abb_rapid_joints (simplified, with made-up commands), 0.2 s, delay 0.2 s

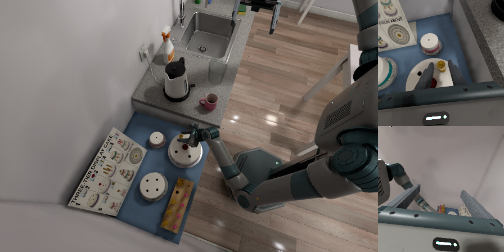R joints 126 41 -128 99 26 59 -105, 549 -44 755, -25 96 -11, 97 25 0, 128. L joints 18 23 -32 96 2 -69 -136, 679 244 132, 63 9 -77, 14 -99 0, 44. Torso joints 927. Base. Camera 442 592 1196, 20 -37 -91, -86 -51 2
T_ROB_R: MoveAbsJ [125.7,41.5,-128.3,99.1,26.4,58.8,-104.7], v10, fine, tool0;
T_ROB_R: g_MoveTo 128.0;
T_ROB_L: MoveAbsJ [17.7,22.6,-32.1,96.1,1.9,-68.7,-136.3], v10, fine, tool0;
T_ROB_L: g_MoveTo 44.4;
Set_torso [927.5];
Set_base [0.0,0.0,0.0];

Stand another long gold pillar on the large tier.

T_ROB_L: MoveAbsJ [17.3,22.9,-31.4,99.2,2.2,-71.3,-136.8], v80, fine, tool0;
Set_base [0.0,-0.1,0.0];
